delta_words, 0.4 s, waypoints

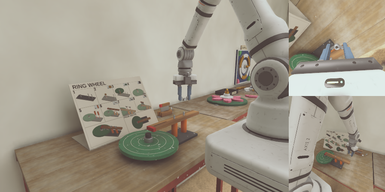R 202 211 934, -1 100 0, 99 1 15, 37. Base. Camera 370, -1 20 98, 100 3 0

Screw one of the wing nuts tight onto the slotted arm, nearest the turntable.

R left 52 up 6 near 104 tipnear 1 ccw 20 close 37
